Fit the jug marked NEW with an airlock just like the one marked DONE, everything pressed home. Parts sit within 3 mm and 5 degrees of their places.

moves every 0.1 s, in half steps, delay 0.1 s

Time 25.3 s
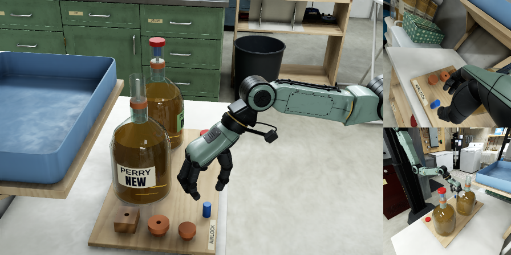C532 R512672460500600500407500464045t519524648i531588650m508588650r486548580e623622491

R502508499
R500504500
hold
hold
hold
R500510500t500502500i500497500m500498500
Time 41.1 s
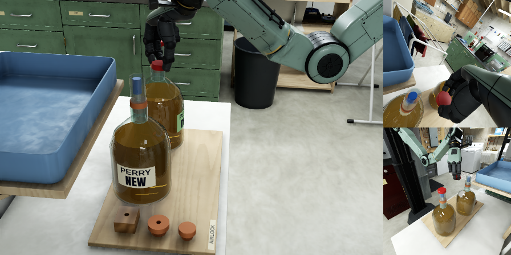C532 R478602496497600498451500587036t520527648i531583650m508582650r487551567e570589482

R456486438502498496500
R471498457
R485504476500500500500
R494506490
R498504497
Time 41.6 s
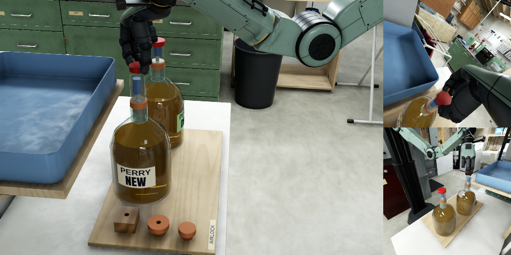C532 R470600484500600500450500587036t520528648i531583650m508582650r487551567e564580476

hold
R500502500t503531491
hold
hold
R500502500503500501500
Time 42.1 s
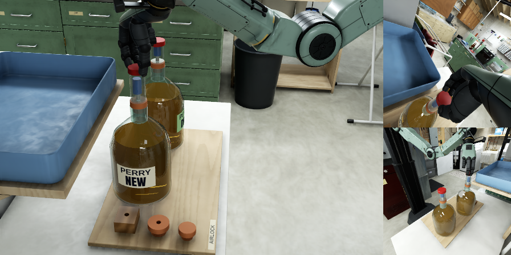C532 R469601483500600500450500587036t520527648i531583650m508582650r487551567e564581476

R498506501504500502500
R500516500
R500522500
R500522500
R500516500501500502500
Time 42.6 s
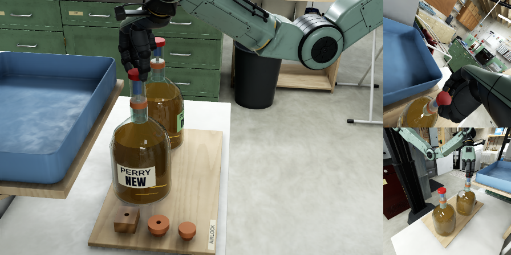C532 R469605484499600501450498587036t520527648i531583650m508582650r487551567e566583476

hold
R500502500
hold
hold
R500508500
R500516500
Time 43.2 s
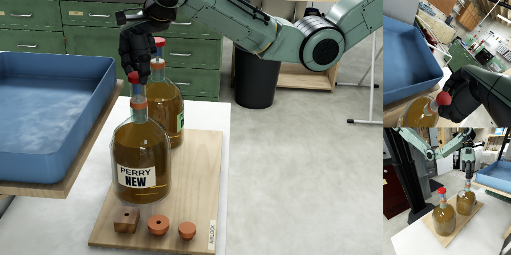C532 R469606484498600502450497587036t520527648i531583650m508582650r487551567e566583476

R500522500
R500526500
R500526500
Rt502532490m500486495
Rt503533490m500485495
Rt503534490i498482495
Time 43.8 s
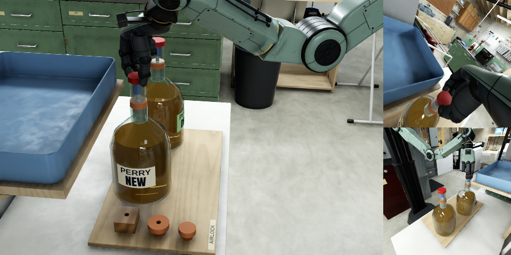C532 R469607484497600502450497587035t519527648i531582650m508582649r487551567e567584476

R500522500t502526493i498486496m500488496
R500516500t501509498i499495499m500496499
R500510500t500499500i499500500m499500500
R500506500i500501500m500501500
R500500500i500501500m500501500
R500494500t500501500i500501500m500501500
R500490500t500498500i500503500m500503500
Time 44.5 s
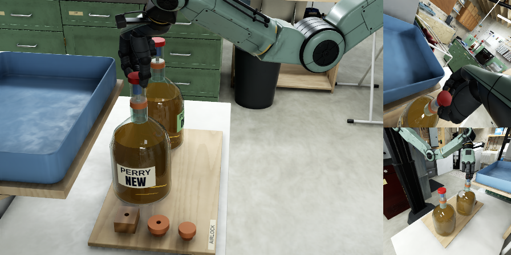C532 R469607484498600502450497587040t519525649i531584650m508584649r487551567e567584476

R500490500t500495500i500508500m500507500r500499504
R500488500t500493500i500508500m500508500r500497507
R503474501t500496500r500497508
R507460500t500499500i500501500r500499507
R524460501500500507500r500500505
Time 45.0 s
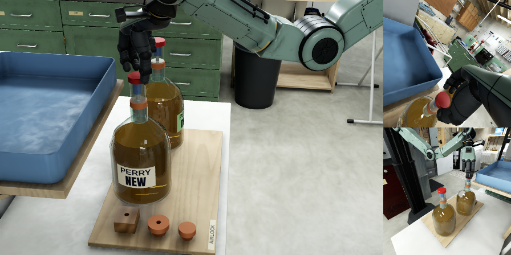C532 R470602484498600502450497587055t519519649i531593650m508592649r487548575e565582476

R544468503500498514500
R559474503500498519500
R566474504499500522500r500500501
R569478504498502523500
R565482506498502520500
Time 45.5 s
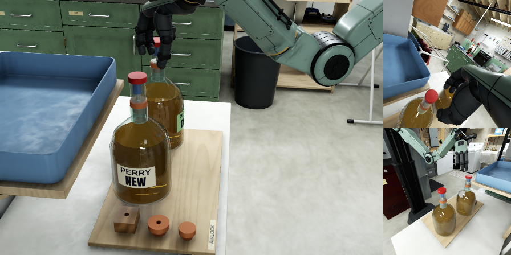C532 R483593484481598501451490586054t519519649i531593650m508592649r487548579e578597476

R553488505500500514500
R534492502499500510500
R515496502
hold
hold
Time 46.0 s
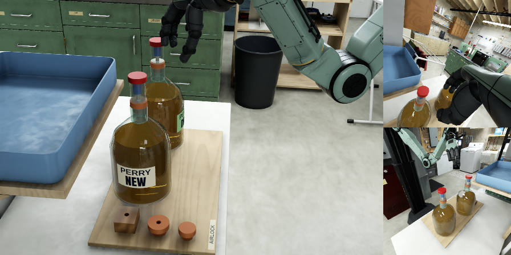C532 R492590485470596500452485587054t519519649i531593650m508592649r487548580e585603477

hold
hold
R502500499
hold
hold
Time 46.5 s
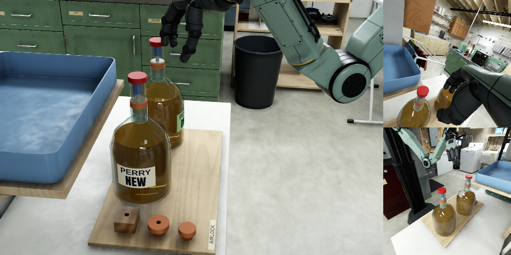C532 R492590485471596500452485587054t519519649i531593650m508592649r487548580e585602477

hold
hold
hold
hold
hold
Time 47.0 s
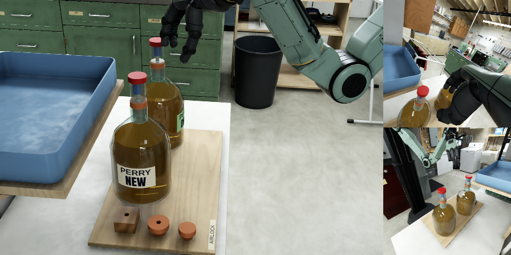C532 R492590485471596500452485587054t519519649i531593650m508592649r487548580e585602477

hold
hold
hold
hold
hold
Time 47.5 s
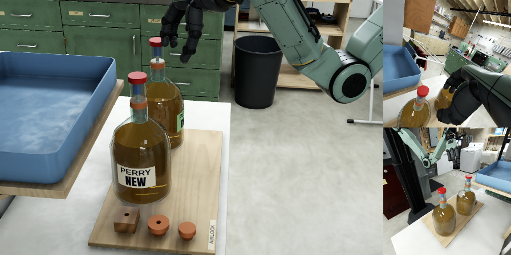C532 R492590485471596500452485587054t519519649i531593650m508592649r487548580e585602477

done
